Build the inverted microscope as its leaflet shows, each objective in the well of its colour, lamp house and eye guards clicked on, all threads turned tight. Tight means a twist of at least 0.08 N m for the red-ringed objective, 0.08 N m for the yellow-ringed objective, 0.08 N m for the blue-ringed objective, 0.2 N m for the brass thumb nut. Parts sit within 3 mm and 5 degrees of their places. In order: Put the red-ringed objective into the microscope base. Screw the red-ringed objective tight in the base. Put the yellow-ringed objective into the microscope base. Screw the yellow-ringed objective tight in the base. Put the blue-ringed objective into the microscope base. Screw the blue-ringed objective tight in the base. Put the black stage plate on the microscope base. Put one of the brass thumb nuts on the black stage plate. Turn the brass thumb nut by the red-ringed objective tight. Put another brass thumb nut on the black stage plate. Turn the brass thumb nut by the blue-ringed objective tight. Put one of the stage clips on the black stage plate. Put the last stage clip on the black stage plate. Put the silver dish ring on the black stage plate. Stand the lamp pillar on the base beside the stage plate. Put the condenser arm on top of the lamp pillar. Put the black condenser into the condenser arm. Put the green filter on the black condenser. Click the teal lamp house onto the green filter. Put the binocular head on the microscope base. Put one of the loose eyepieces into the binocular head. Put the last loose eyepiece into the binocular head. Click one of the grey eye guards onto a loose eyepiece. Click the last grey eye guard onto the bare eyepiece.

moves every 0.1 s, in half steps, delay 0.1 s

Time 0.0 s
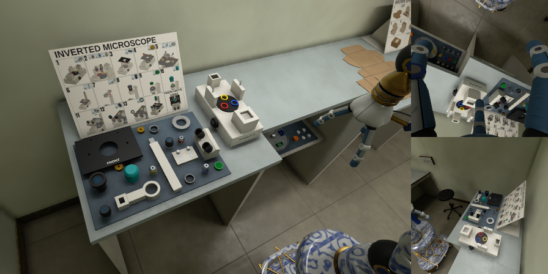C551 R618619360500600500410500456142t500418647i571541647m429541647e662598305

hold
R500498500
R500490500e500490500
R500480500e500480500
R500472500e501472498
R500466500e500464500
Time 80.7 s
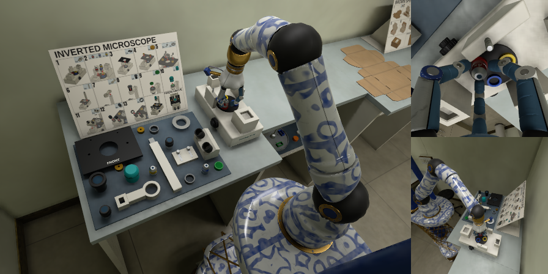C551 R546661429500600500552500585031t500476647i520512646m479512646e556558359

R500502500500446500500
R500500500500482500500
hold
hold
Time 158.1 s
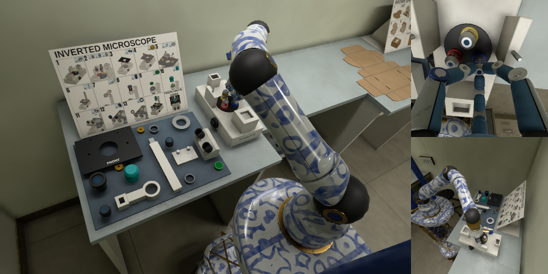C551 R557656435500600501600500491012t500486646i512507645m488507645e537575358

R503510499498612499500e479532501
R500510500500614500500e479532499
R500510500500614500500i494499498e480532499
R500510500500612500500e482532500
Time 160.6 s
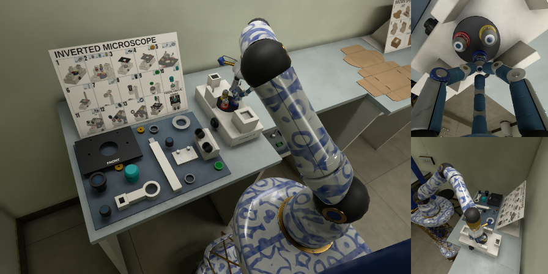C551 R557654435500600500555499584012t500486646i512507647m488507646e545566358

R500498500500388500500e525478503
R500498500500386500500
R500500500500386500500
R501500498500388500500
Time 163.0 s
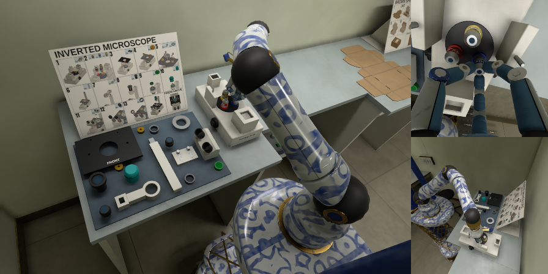C551 R557656435500600501600500506013t500485647i513507646m487507647e537575357

R502512501500616500500i497501500e477534502
R502512501500618500500e479534501
R502512501497618501500t500503500i496501500e482534500
R502512501499616502500t500504499i496502500e483534503
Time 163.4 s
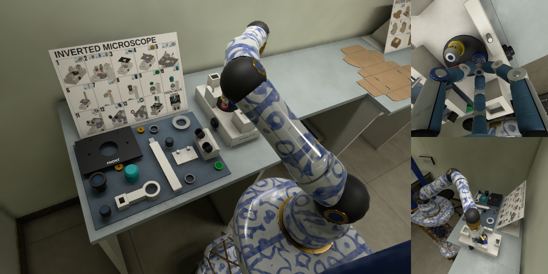C551 R557656435500600501568501427014t500484647i514506647m488509647e533581358

R502510501500608500500m500496500e484530501
R500510500498568499500t500506498i495502499m500494499
R500510500498526499500
Rt500507497
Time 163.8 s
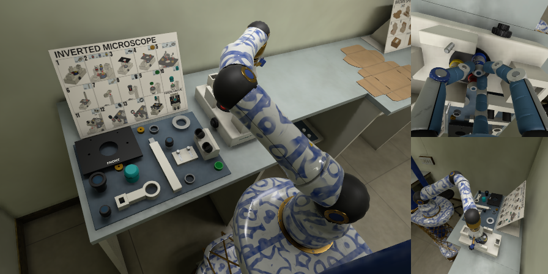C551 R557656435500600500514500401016t500483648i513508648m489512647e531585358

Rm499492499
R500508500500496500500t500505497i497501498m497492499
R500502500500472500500t500499497i503504498m492495499
R498496499500444500500t500496497i506505498m489496499
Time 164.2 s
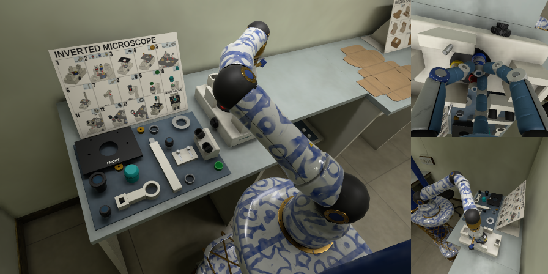C551 R558656435500600500518500402016t500483648i512509647m488512647e532584358

R498494499500420500500t500496497i508505499m488496499e508482497
R500496500501404498500t500495499i507501501m493500500
R500498500501398498500t500496501m499504500
R500496500500398500500t500497502m502504501e515476501
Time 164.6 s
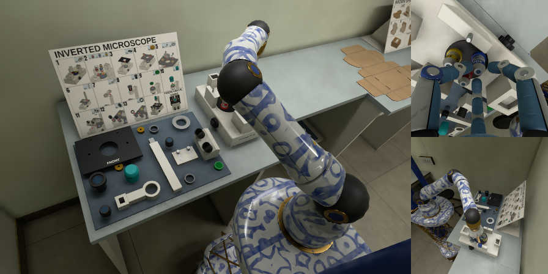C551 R557656435501600500574500432030t500478645i519513646m477507646e534579357

R500496500500398500500t500499502m503504501
R500498500500396500500
R497498501499396502500e519476502
R498500504499396502500
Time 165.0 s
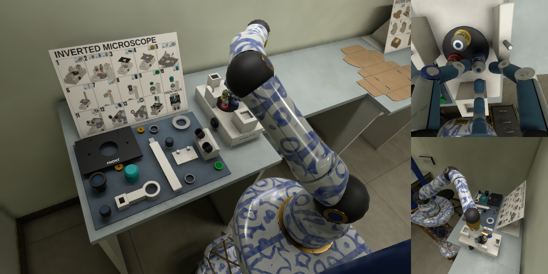C551 R557655434500600500600500505030t500477647i518513646m479512647e538573357

R502500501500396500500
R501498498500398500500
R500496500500398500500e521480501
R499496502500404500500
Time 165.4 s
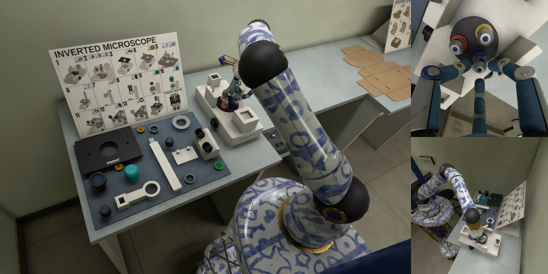C551 R557655435500600500567500575031t500477647i520512647m480512647e544568358

R500498500500442500500
R500500500500480500500
hold
R500500500
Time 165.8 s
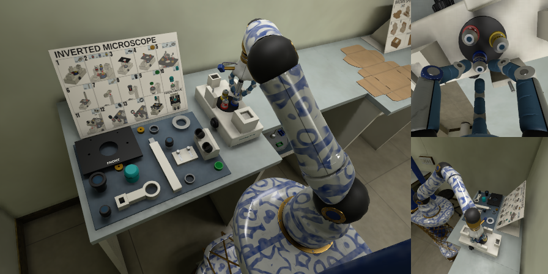C551 R557655435500600500535500594031t500477647i520512647m480512647e545566358

hold
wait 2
R498506499
R500514500
R500516500
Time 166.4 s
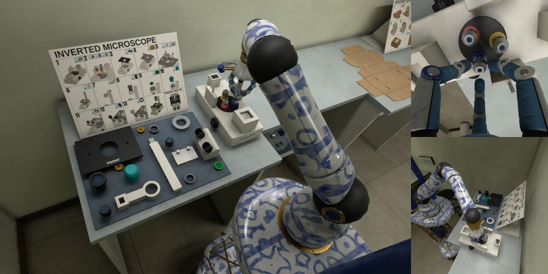C551 R557655435500600500535500594031t500477647i520512647m480512647e545567359

R500516500
R500512500
R500508500
hold
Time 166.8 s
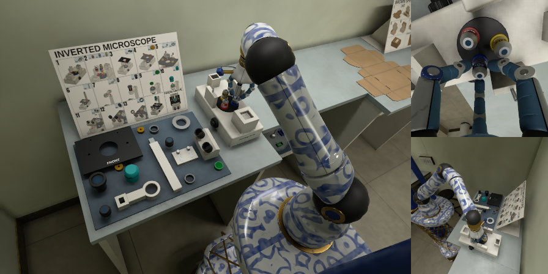C551 R557659435500600500535500594031t500477647i520512647m480512647e545568359

hold
hold
Rt500505500i495497500m505497500
Ri491495500
Rt500505500i494496500m505497500
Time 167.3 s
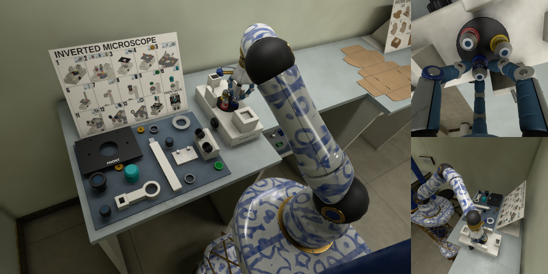C551 R557659435500600500535500593024t500480647i517510647m483510647e545568359

Rt500505500i495497500m505497500
Rt500502500i497498499m502498499
Rt500510496i486492493m513492493
Rt500516491i478487486m521488486
Rt500517491i477487485m521488486
R500500500502512501500t500516491
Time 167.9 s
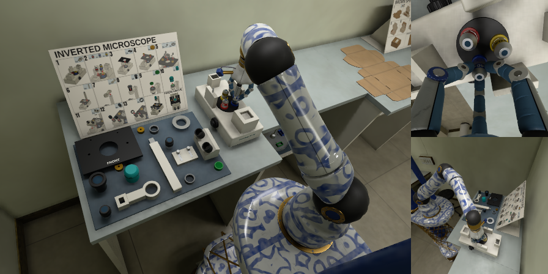C551 R557659435500600500535500593018t500483647i515508647m485509647e545568359

R500500500500536500500i479488486
R500498500500538500500
R500498500500518500500t500517491i474488484m521485486
Rt500520489i471488481m523483484
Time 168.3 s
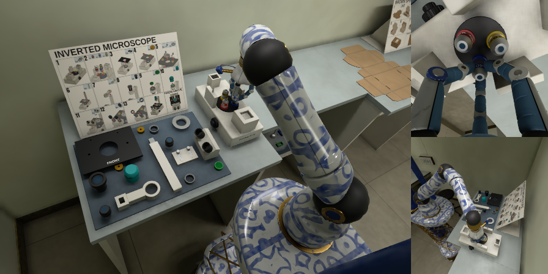C551 R557659435500600500554500584018t500483646i516506647m487510646e544569359

Rt500522487i468487478m524482481
hold
R500498500500508500500m524481481e492506498
R500498500500520500500t500521488i468488479
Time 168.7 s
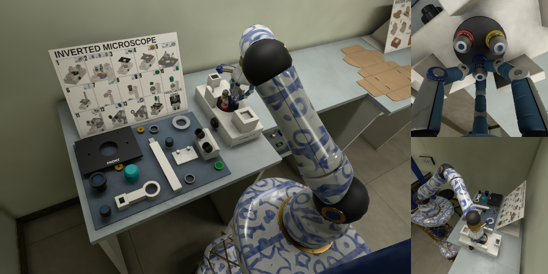C551 R557659435500600500556500583017t500484646i516506647m487510646e543569359

R499498502500520500500
hold
Ri467489478
hold
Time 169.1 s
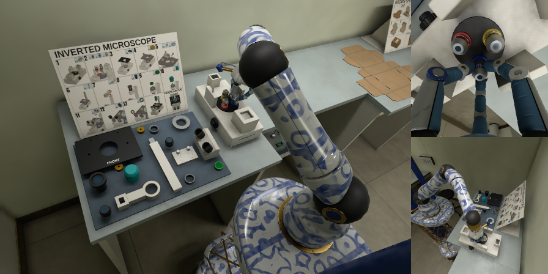C551 R557659435500600500562500578017t500484646i516506647m487510646e542570359

hold
R500498500500512500500t501521488m523480482
R500498500500522500500
R500498500500516500500t501521488i467490479
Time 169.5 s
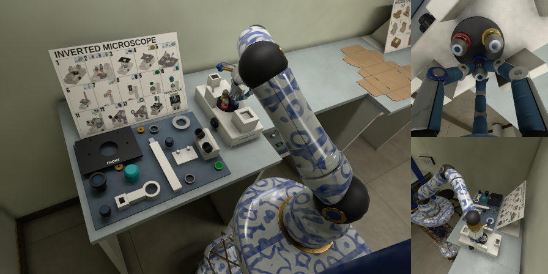C551 R557659435500600500568500573017t500484646i517506647m488510646e542570359

Rt501521488
R499498502t501521488i465492478m521478482
hold
Rt501516491i473490484m518486487
Rt500506497i490498496m506494496
Rt500499500i501500500m499500500
Rt500499500i501501500m499500500
Rt500499500i501501500m499500500
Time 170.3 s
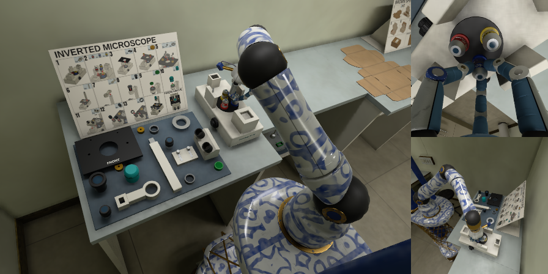C551 R557659435500600500570500572020t500482646i518506647m487512646e542570359

Rt500498500i502501500m499500500
Rt500495500i505504500m495502500
Rt500494500i503505500m493501500
Rt500496500
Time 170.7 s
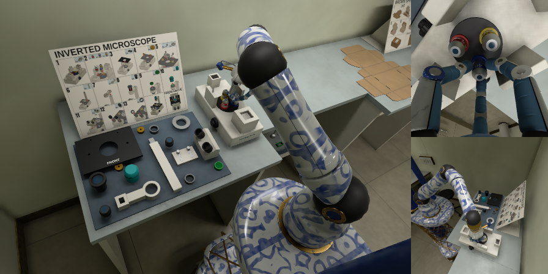C551 R557659435500600500570500571029t500477646i522509647m482513646e542570359

Rm497499500
Ri500502500m499499500
R500498500
hold
hold
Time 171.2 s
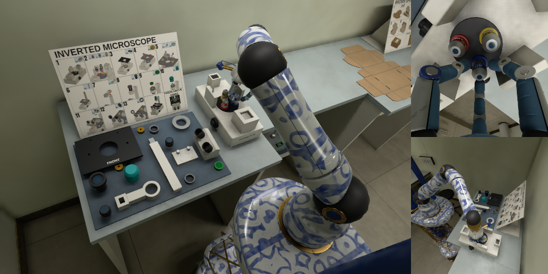C551 R557659435500600500570500571033t500476646i522512647m479512647e542570359

R500494500
R501472498
R501450498
R500440500
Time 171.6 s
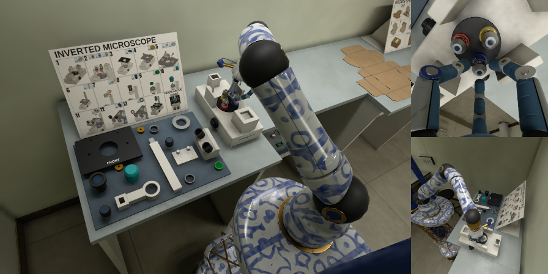C551 R557653435500600501570500571033t500476646i522512647m479512647e543568357

R500444500
R500466500e501494494
hold
hold
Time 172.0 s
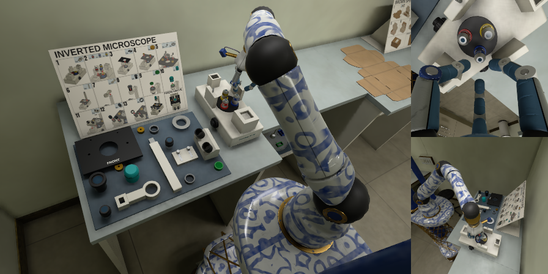C551 R557645435500600501570500571033t500476646i522512647m479512647e544565356

hold
B500501500
B501507500
B502515500
B503519500
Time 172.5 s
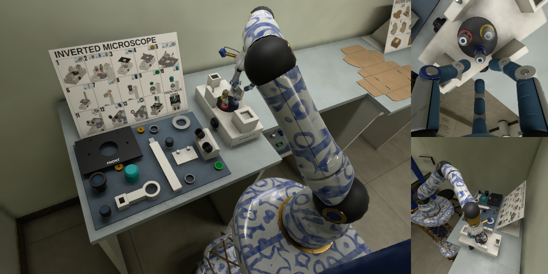C551 R556645434500600500570500571033t500476646i522512647m479512647e541566355

B502514500
hold
hold
hold
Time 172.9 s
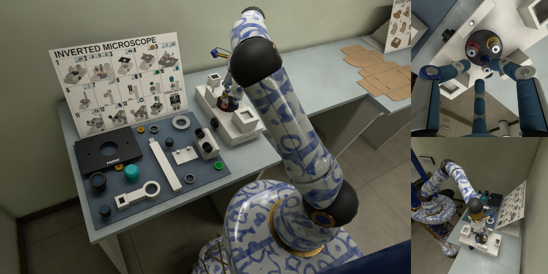C551 R550645432500600500570500571033t500476646i522512647m479512647e537566354

hold
hold
hold
R480500482t500497500i502501499m497501500
